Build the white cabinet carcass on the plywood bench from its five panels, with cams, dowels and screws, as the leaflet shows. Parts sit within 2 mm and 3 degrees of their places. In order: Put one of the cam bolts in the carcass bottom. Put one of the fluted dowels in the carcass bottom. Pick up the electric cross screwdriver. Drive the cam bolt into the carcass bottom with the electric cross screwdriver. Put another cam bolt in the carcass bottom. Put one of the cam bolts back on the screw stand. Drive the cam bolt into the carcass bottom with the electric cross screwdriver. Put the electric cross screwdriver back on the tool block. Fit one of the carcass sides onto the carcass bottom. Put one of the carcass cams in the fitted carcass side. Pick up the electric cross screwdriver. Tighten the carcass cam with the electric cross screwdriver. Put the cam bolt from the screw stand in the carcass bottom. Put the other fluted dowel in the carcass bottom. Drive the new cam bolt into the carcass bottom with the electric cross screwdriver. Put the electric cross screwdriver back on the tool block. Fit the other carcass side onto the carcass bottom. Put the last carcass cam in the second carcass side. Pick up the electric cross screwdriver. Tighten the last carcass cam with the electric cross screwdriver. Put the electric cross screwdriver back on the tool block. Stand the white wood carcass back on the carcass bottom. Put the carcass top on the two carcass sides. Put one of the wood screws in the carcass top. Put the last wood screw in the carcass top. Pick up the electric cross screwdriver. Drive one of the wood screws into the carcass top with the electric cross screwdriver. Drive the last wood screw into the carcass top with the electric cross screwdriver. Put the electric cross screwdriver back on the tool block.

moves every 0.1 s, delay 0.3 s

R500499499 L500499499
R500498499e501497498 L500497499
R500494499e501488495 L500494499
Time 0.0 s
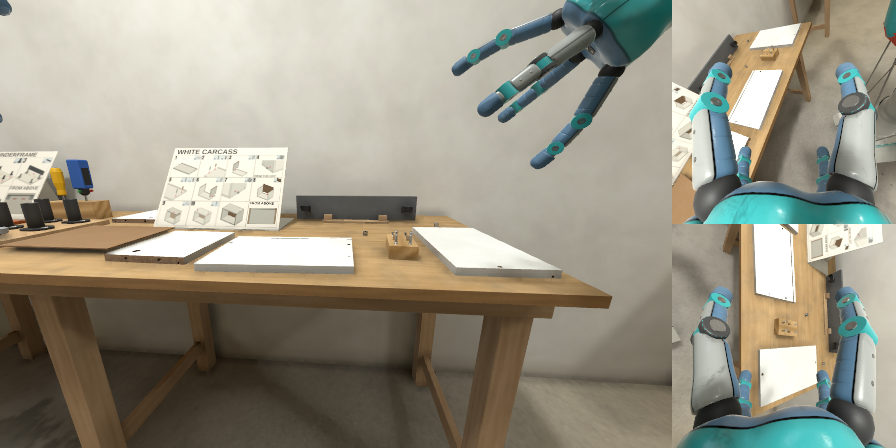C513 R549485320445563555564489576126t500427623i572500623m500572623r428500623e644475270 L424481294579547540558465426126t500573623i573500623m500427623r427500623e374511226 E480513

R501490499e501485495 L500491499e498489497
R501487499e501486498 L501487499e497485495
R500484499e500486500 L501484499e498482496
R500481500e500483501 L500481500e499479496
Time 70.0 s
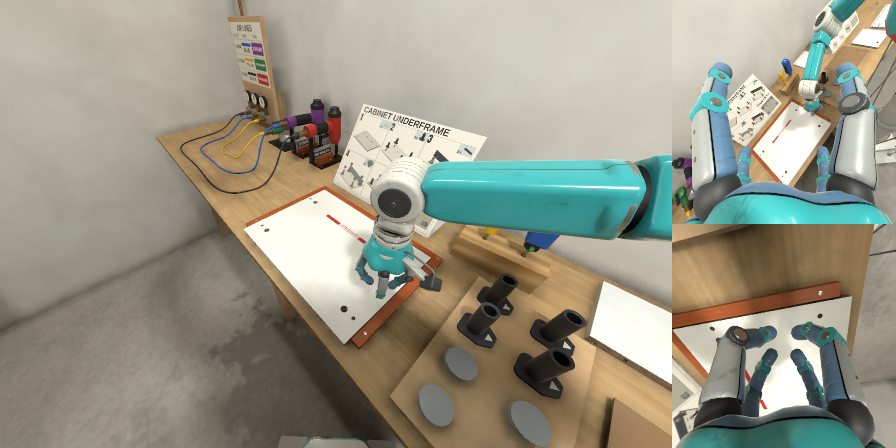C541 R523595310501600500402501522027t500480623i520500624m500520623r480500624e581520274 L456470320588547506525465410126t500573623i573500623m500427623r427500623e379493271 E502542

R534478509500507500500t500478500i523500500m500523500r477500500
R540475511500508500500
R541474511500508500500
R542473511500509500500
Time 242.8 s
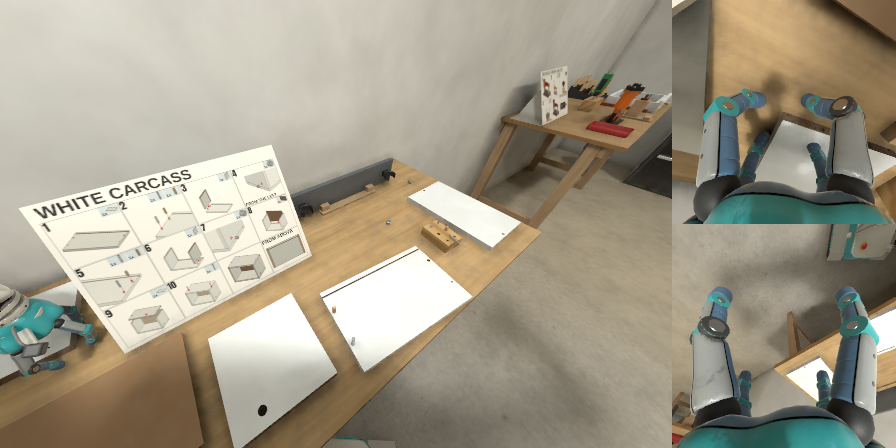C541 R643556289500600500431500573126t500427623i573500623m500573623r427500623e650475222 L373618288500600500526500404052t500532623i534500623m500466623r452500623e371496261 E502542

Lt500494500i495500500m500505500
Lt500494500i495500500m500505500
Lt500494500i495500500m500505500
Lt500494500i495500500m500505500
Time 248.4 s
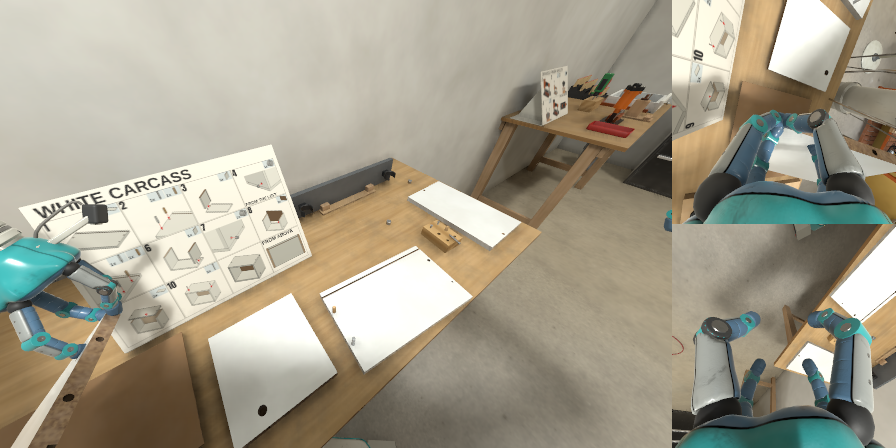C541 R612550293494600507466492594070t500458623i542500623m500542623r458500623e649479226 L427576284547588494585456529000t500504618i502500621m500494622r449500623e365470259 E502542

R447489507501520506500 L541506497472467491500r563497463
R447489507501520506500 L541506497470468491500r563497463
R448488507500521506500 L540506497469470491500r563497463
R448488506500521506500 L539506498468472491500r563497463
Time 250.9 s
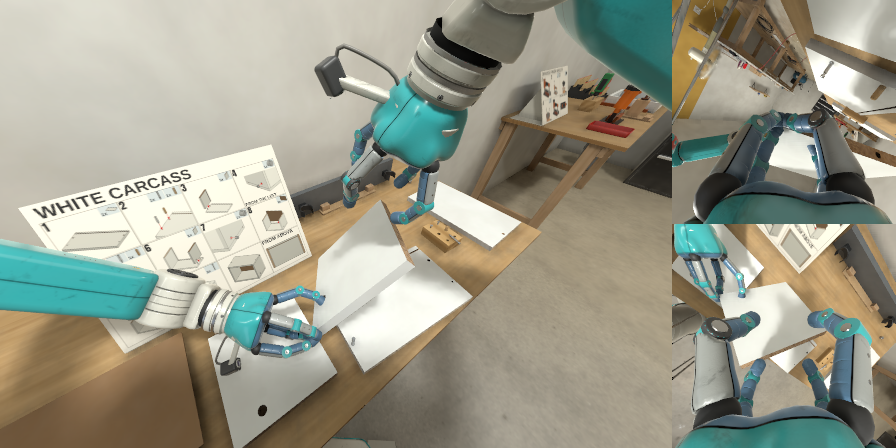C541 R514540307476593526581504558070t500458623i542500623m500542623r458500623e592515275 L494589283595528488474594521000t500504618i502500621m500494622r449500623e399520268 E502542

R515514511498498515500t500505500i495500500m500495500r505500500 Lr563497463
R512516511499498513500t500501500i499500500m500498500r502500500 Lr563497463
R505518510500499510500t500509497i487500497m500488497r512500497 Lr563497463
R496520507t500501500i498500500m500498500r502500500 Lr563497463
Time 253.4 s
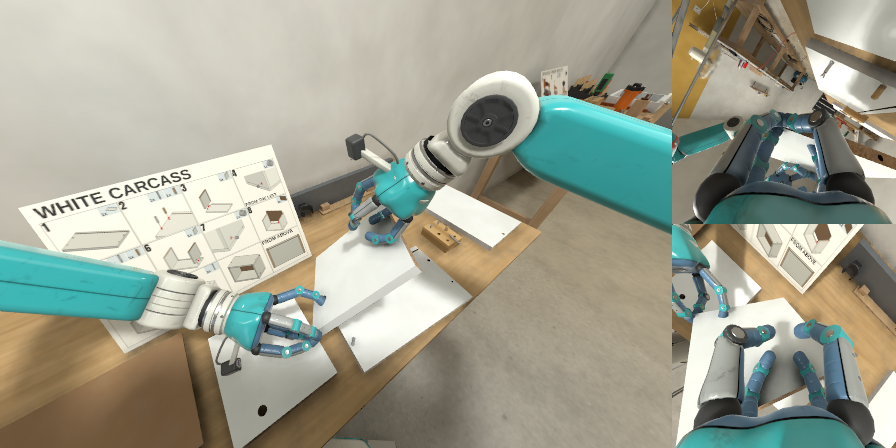C541 R512563317452585522575527561032t500479623i523500623m500524623r477500623e596527263 L494589283595528488475595521000t500504618i502500621m500494622r449500623e399521267 E502542

Rt500504500i495500500m500496500r504500500 Lr563497463
Rt500504500i495500500m500496500r504500500 Lr563497463
Rt500504500i495500500m500496500r504500500 Lr563497463
Rt500504500i495500500m500496500r504500500 Lr563497463
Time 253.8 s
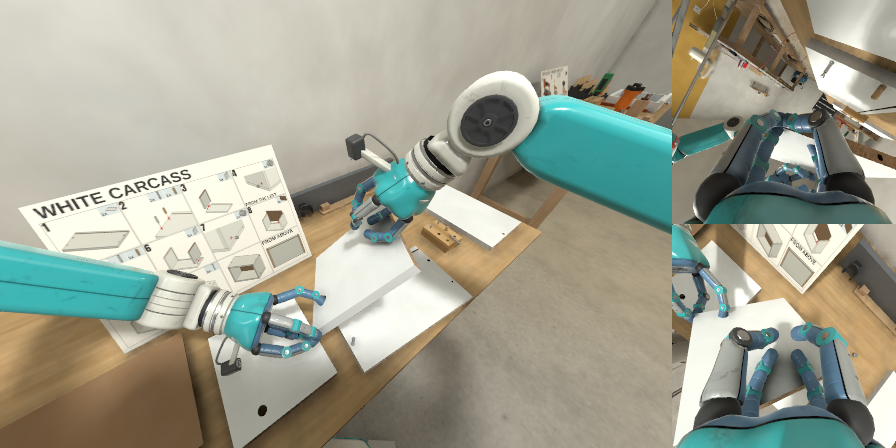C541 R512563317452585522575527561023t500484623i519500623m500520623r482500623e596526263 L494589283595528488475595521000t500504618i502500621m500494622r449500623e399521267 E502542

Rt500504500i495500500m500496500r504500500 Lr563497463
Rt500505500i495500500m500496500r504500500 Lr563497463
Rt500505500i495500500m500496500r504500500 Lr563497463
Rt500505500i495500500m500496500r505500500 Lr563497463
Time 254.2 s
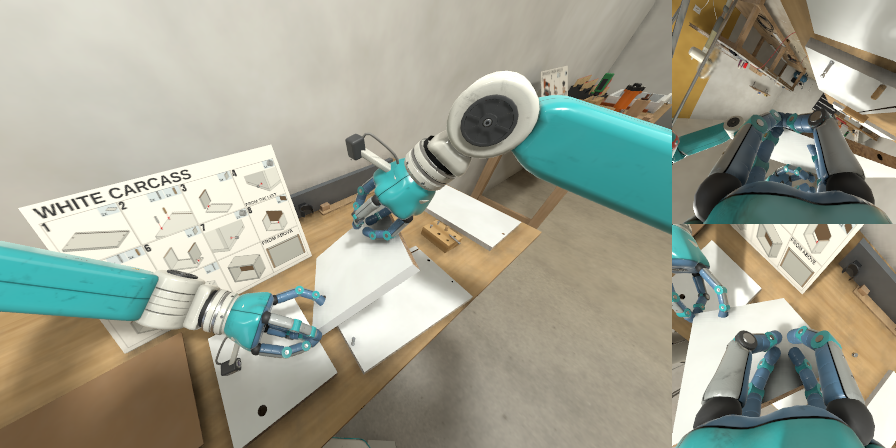C541 R512563317452585522575527561014t500488623i513500623m500516623r486500623e596526263 L494589283595528488475595521000t500504618i502500621m500494622r449500623e399521267 E502542

Rt500505500i494500500m500496500r505500500 Lr563497463
Ri494500499m500495500r505500500 Lr563497463
Ri494500499m500495500r506500500 Lr563497463
Rm500495500r506500499 Lr563497463
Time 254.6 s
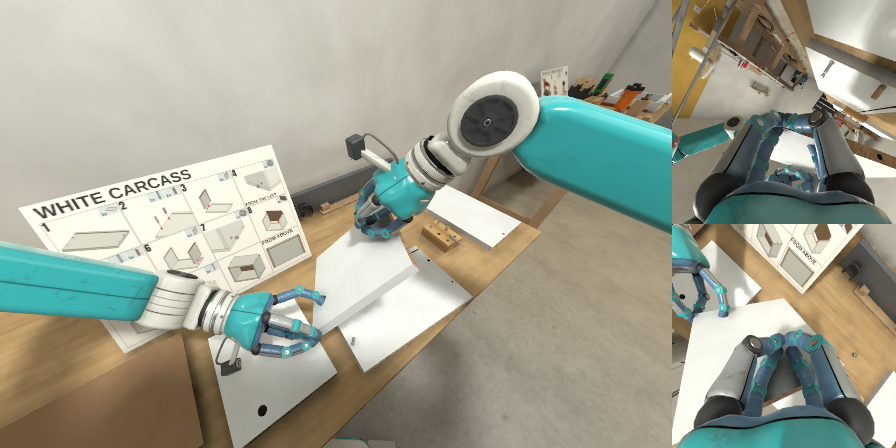C541 R512563317452585522575527561005t500493624i509500624m500512623r490500623e596526263 L494589283595528488475595521000t500504618i502500621m500494622r449500623e399521267 E502542

Rm500494500 Lr563497463
Rt500505498i493500497m500496498r507500497 Lr563497463
Rt500507497i489500495m500493496r510500495 Lr563497463
Ri490500495m500494496 Lr563497463
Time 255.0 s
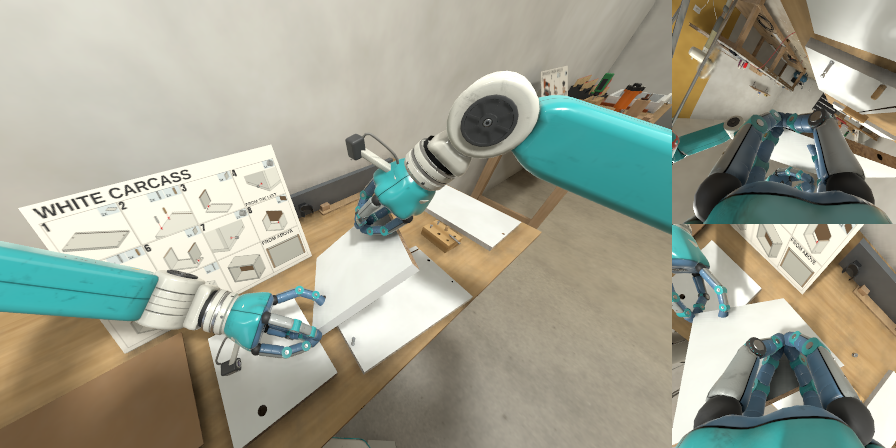C541 R512563317452585522575527561001t500494625i508500625m500508624r492500625e596526263 L494589283595528488475595521000t500504618i502500621m500494622r449500623e399521267 E502542

Rr509500496 Lr563497463
Rt500506497i491500495m500495497r508500496 Lr563497463
Lr563497463
Rt500505497i492500496 Lr563497463
Rt500505496 Lr563497463
Ri492500495m500494497 Lr563497463
Rt500506496i491500495r508500495 Lr563497463
R502496500t500500498i497500497m500499498r503500497 Lr563497463
R505492500t500484501i514500500m500514501r486500500 Lr563497463
R509487502t500472500i529500500m500527501r472500500 Lr563497463
R512482503t500470499i530500499m500528500r470500499 Lr563497463
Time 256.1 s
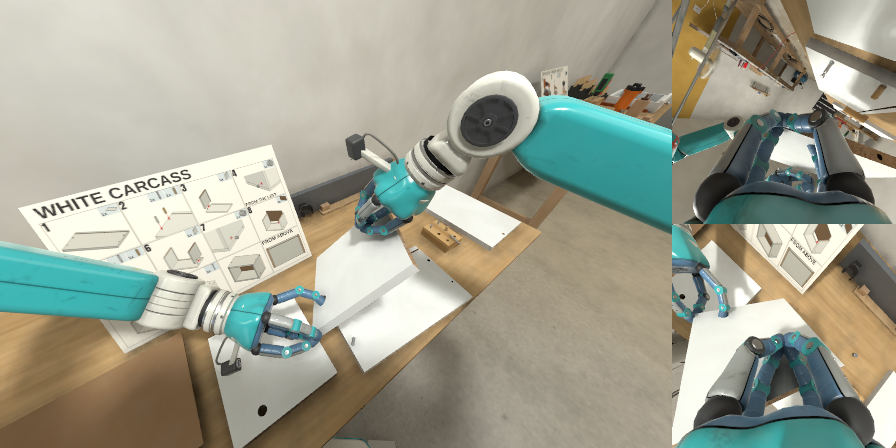C541 R512562317452585522575527561000t500494624i507500625m500507623r493500625e596526263 L494589283595528488475595521000t500504618i502500621m500494622r449500623e399521267 E502542

R515480502t500481498r478500499e514490503 Lr563497463
R516482500500500502500t500492499r489500499e516491500 Lr563497463
R518487496501500504500 Lr563497463
R519495490502500507500i501500500 Lr563497463
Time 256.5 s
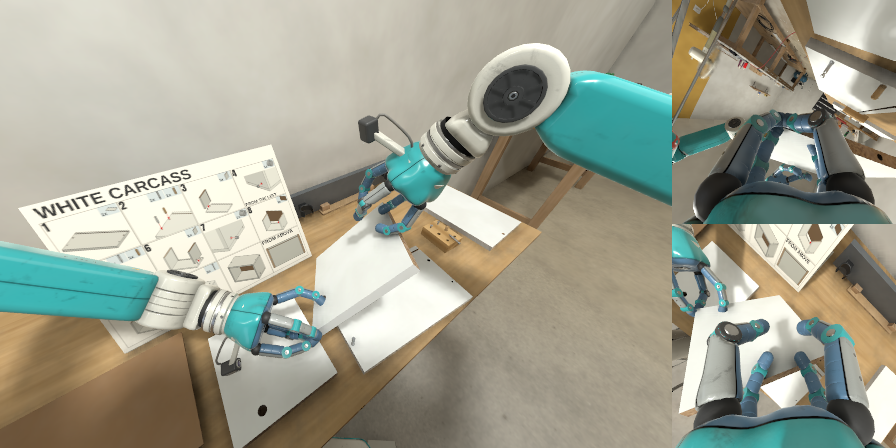C541 R516557318452585522575527561051t500466623i531500624m500531624r469500624e599524264 L494589283595528488475595521000t500504618i502500621m500494622r449500623e399521267 E502542

R520501484502501509500m500501500 Lr563497463
R520504482502501511500 Lr563497463
R517504483502500510500 Lr563497463
R514504486502500508500 Lr563497463
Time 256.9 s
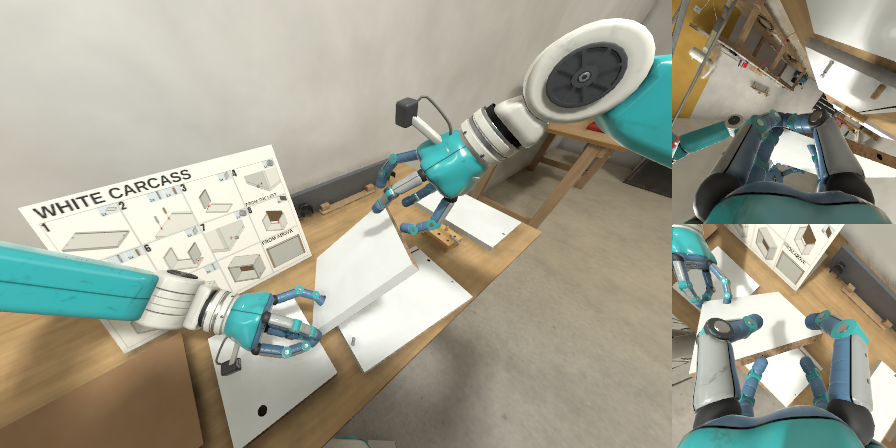C541 R524553316446581523573531561062t500462623i538500623m500537623r462500623e607523260 L494589283595528488475595521000t500504618i502500621m500494622r449500623e399521267 E502542

R509502491501500506500 Lr563497463
R504501496 Lr563497463
R501499498 Lr563497463
Lr563497463
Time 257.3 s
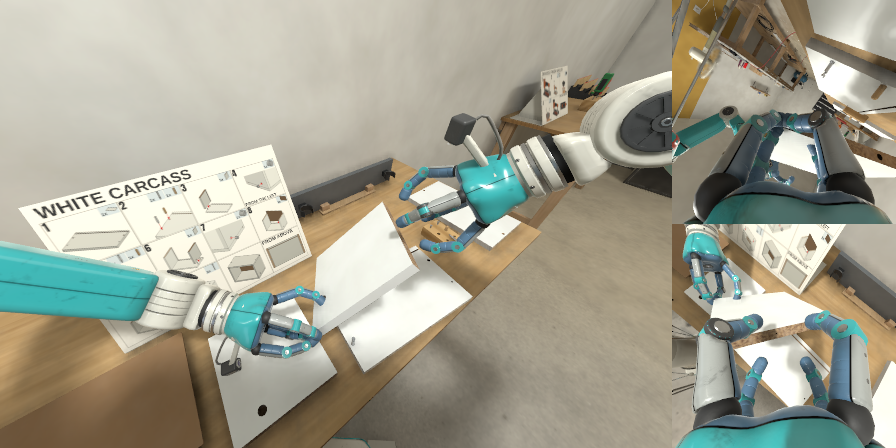C541 R531555310435572525568540561062t500462623i538500623m500537623r462500623e616526247 L494589283595528488475595521000t500504618i502500621m500494622r449500623e399521267 E502542

Lr563497463
Lr563497463
Lr563497463
Lr563497463
Rt500501500i498500500m500498500r502500500 Lr563497463
R497501500t500505500i495500500m500495500r505500500 Lr563497463
R493504501i495500500 Lr563497463
R489509503501501500500t500502500i497500500m500498500 Lr563497463
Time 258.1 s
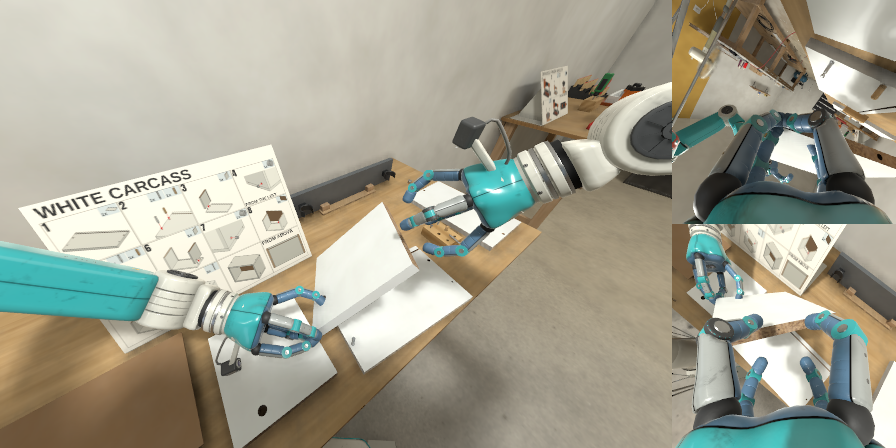C541 R532555309434571525568541561062t500462623i538500623m500537623r462500623e618526245 L494589283595528488475595521000t500504618i502500621m500494622r449500623e399521267 E502542

R485513504t500511497i483500495m500484495r517500495 Lr563497463
R484516504t500503499i496500499m500496499r505500499 Lr563497463
R484516506t500500501i502500501m500502501r498500501 Lr563497463
R484516506i507500502r493500502 Lr563497463
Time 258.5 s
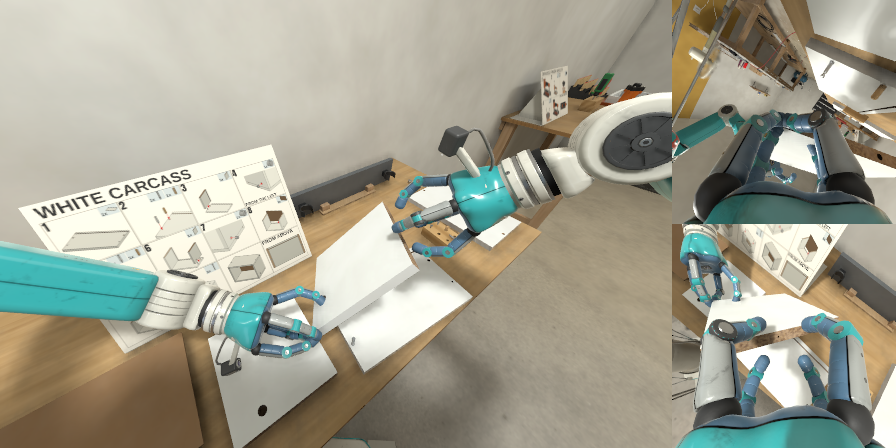C541 R528559311435571526568540561054t500466623i533500623m500533623r467500623e615528246 L494589283595528488475595521000t500504618i502500621m500494622r449500623e399521267 E502542

R484515506t500497501i505500501r495500501 Lr563497463
R487513504t500499500 Lr563497463
R491509502 Lr563497463
R495504501 Lr563497463
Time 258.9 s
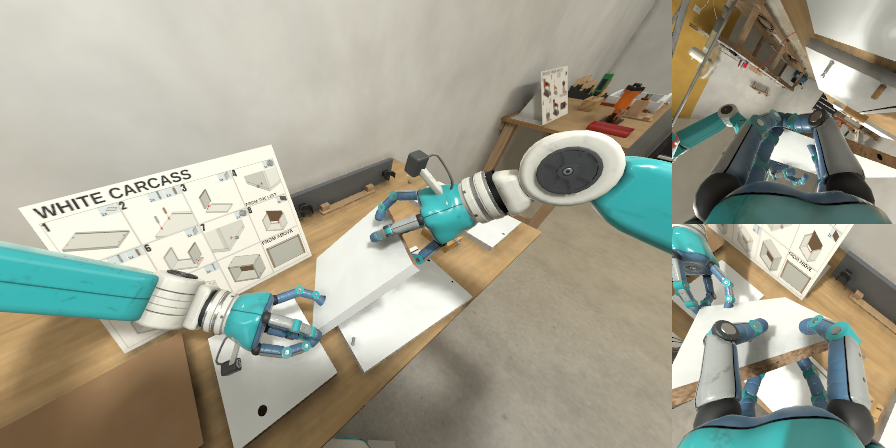C541 R521566313435571526568540561050t500468623i531500623m500532623r469500623e608532248 L494589283595528488475595521000t500504618i502500621m500494622r449500623e399521267 E502542

Lr563497463
Lr563497463
Lr563497463
Rt500502500i498500500m500498500r502500500 Lr563497463
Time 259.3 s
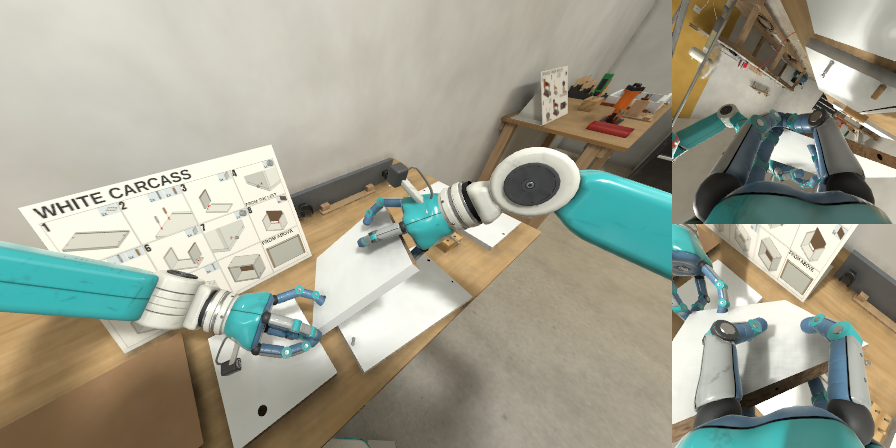C541 R517570315435571526568540561052t500467623i533500623m500533623r468500623e604533249 L494589283595528488475595521000t500504618i502500621m500494622r449500623e399521267 E502542

Rt500505500i495500500m500495500r505500500 Lr563497463
Rt500505500m500495500 Lr563497463
Rt500505500i495500500m500494500r505500500 Lr563497463
Rt500505500i495500500m500494500r505500500 Lr563497463
Rt500505500i495500500m500494500r505500500 Lr563497463
Rt500505500i495500500m500494500r505500500 Lr563497463
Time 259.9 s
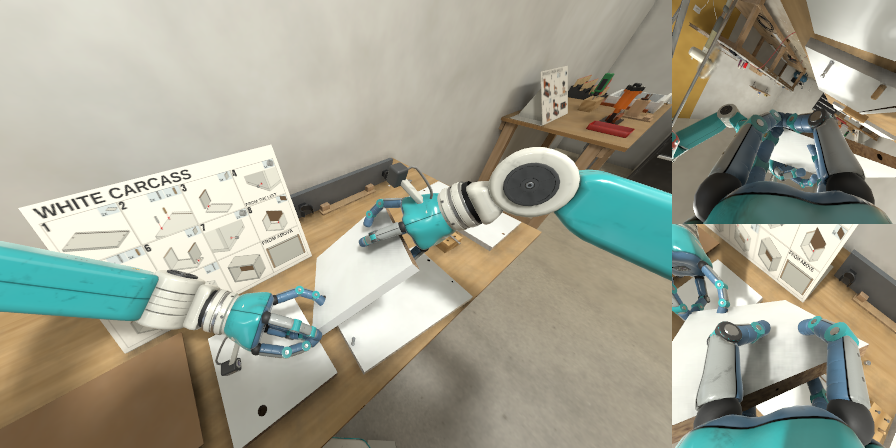C541 R517570315435571526568540561043t500472623i529500623m500529623r472500623e604533249 L494589283595528488475595521000t500504618i502500621m500494622r449500623e399521267 E502542

Rt500505500i495500500m500494500r505500500 Lr563497463
Rt500505500i495500500m500494500r505500500 Lr563497463
Rt500505500i495500500m500494500r505500500 Lr563497463
Rt500505500i495500500m500496500r505500500 Lr563497463
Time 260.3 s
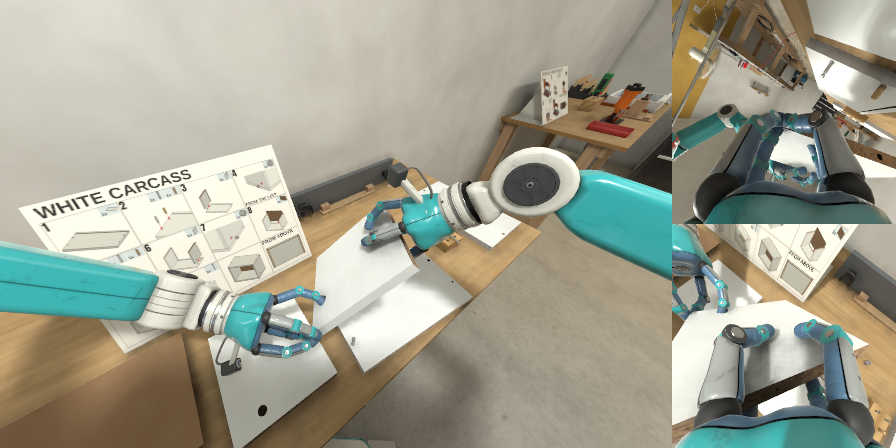C541 R517570315435571526568540561031t500478623i523500623m500522623r477500623e604533249 L494589283595528488475595521000t500504618i502500621m500494622r449500623e399521267 E502542

Rt500500499i495500500m500499499r503500500 Lr563497463
Rt500513493i483500491m500480489r518500491 Lr563497464
Rt500528481i464500472m500461469r537500471 Lr563497463
Rt500537467i455500448m500453446r546500447 Lr563497463
Rt500536466i456500447m500454444r545500446 Lr563497464
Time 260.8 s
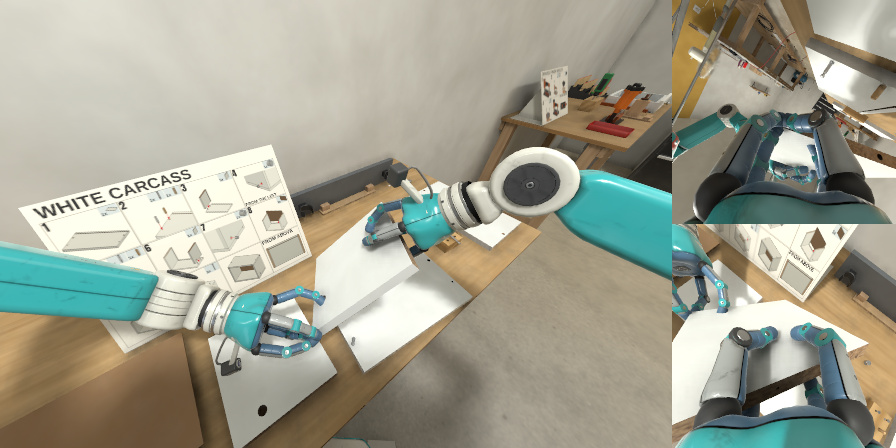C541 R517570315435571526568540561025t500481624i519500624m500519624r481500624e604533249 L494589283595527489475595521000t500504618i502500621m500494622r449500623e399521267 E502542

Rt500535467 Lr563497464
Rt500535468 Lr563497464
Rt500534469 Lr563497464
Lr563497464
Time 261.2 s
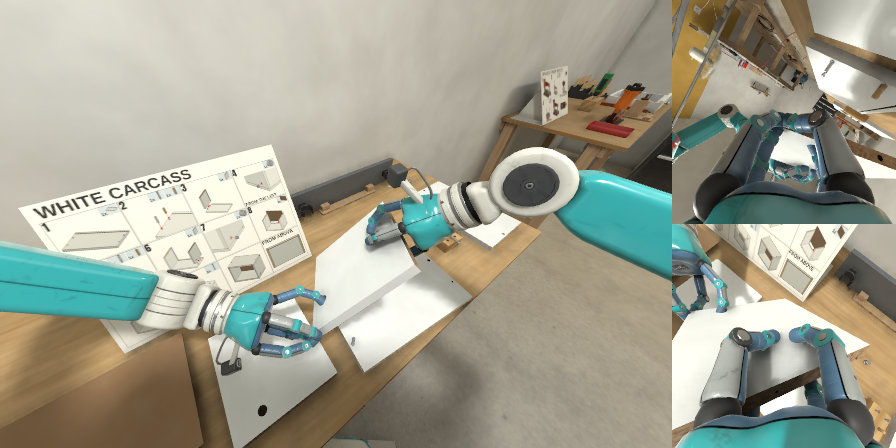C541 R517570315435571527569540561018t500485621i517500622m500517623r483500623e604533249 L494589283595527488475595521000t500504618i502500621m500494622r449500623e399521267 E502542

Lr563497464
Lr563497464
R500497499 Lr563497464
Lr563497464
Lr563497464
Lr563497464
Lr563497464
L500499499499500500500t500479482i466500464m500536464r549498483
Lt500494497i490500494m500511494r513499500
L500499499500500500500t500501500i501500500m500499500r499500500
Lt500502500i502500499m500498499r498500500
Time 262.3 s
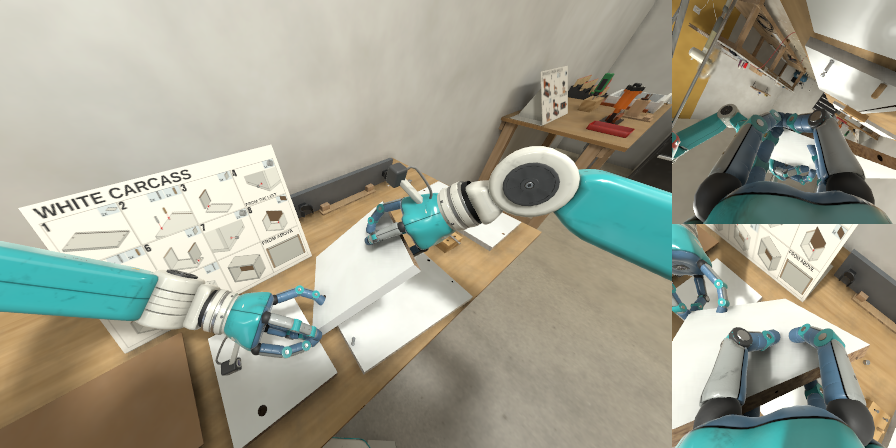C541 R517570315435571527569540561018t500485621i517500622m500517623r483500623e604533249 L494589283595528488475594521000t500504618i502500621m500494622r449500623e398521267 E502542

Lt500504500i503500500m500498499r498500500
Lt500508501i507500500m500495499r496500500
Lt500523503i524500501m500479500r487500500
Lt500530504i534500501m500471500r478500499
